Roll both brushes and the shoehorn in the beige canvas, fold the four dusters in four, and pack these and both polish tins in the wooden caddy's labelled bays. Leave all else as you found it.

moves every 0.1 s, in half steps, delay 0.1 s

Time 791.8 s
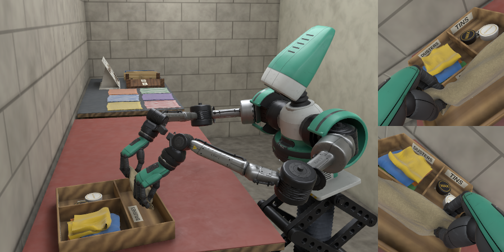C517 R451639556504599491409500459000t514541623i521556626m505557626r487550622l472552609e513606643 L468638511498599510598500521000t515453622i521442626m504447624r488449622l473447609e571609479

hold
Rt505526488i500483493
Rt504518493i501488496m500492497
Rt503512496i500491497m499494498
Rt503515494i499489496m500493497
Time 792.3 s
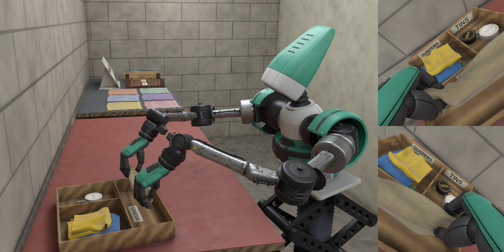C517 R451639556504599491409500459001t514541624i522556626m504557626r487550622l472551609e513606643 L468638511498599510598500521000t515453622i521442626m504447624r488449622l473447609e571609479

Rt503519492i499488495m500492496r500499500
Rt503515494i499490496m500494497
hold
Rt503519492i499488495m500492496
R500500500t503513496i499491497m501494498 L500502500
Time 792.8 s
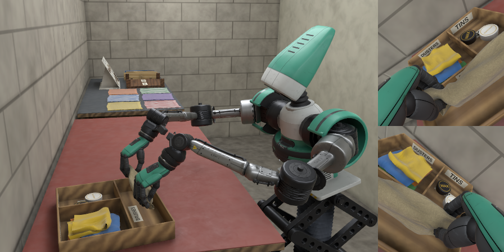C517 R451639556504599491409500459001t514541624i521556626m503556626r487549622l472551609e513606643 L468638511498599510598500521000t515453622i521442626m504447624r488449622l473447609e571609479

R500502500
R500506500m501494497 L500506500
R500508500 L500508500
R500510500 L502510500
R502510500 L502510500
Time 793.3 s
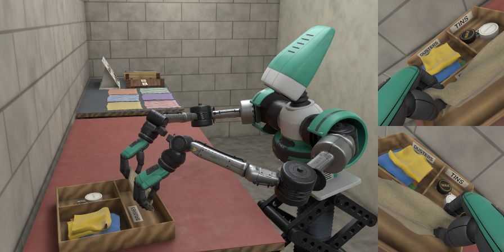C517 R451640555504599491409500459001t514541624i521557626m504556626r487549622l472551609e513606643 L468640511498599510598500521000t515453622i521442626m504447624r488449622l473447609e571610479

R502510500 L500510500
R500510500 L500510500
R500510500 L500510500
R500510500 L500510500
R500510500e500496502 L500510500
